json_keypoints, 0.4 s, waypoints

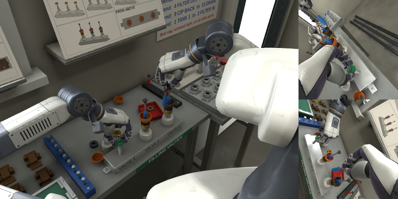R 533 48 1053, 24 6 -97, 20 97 11, 0, tips 15 41 124, 24 51 125, 6 53 125, -10 42 60, -21 40 54. L 457 209 904, -1 0 -100, -48 88 0, 20, tips 15 -28 124, 23 -63 125, 6 -63 126, -10 -42 56, -22 -41 51. Base. Camera -88 152 1484, 79 -6 -61, -8 -100 0
{"right": {"points": [504.2, 41.2, 1169.1, 531.3, 38.2, 1051.8, 535.3, 57.6, 1054.0], "thumb": [15.2, 40.9, 124.4], "index": [23.7, 51.1, 125.4], "middle": [5.9, 53.0, 125.4], "ring": [-9.8, 41.8, 59.8], "little": [-21.1, 40.0, 54.2]}, "left": {"points": [457.6, 209.4, 1023.7, 447.3, 227.0, 903.7, 466.4, 191.6, 903.7], "thumb": [15.0, -28.3, 124.2], "index": [23.4, -63.5, 125.1], "middle": [6.1, -63.4, 125.5], "ring": [-10.5, -41.9, 56.1], "little": [-21.9, -41.4, 50.8]}, "base": [0.0, 0.0, 0.000]}

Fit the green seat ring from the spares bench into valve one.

{"right": {"points": [504.3, 41.3, 1169.0, 531.4, 38.2, 1051.8, 535.4, 57.7, 1053.9], "thumb": [15.9, 45.0, 123.0], "index": [22.9, 48.8, 124.6], "middle": [5.8, 50.8, 124.3], "ring": [-10.0, 42.0, 59.2], "little": [-20.7, 39.9, 54.2]}, "left": {"points": [457.5, 209.6, 972.8, 450.9, 220.4, 852.8, 462.9, 198.3, 852.8], "thumb": [13.9, -37.8, 121.7], "index": [22.5, -58.4, 123.5], "middle": [6.0, -58.0, 123.5], "ring": [-10.7, -42.1, 55.9], "little": [-21.5, -41.4, 50.7]}, "base": [0.0, 0.1, 0.000]}
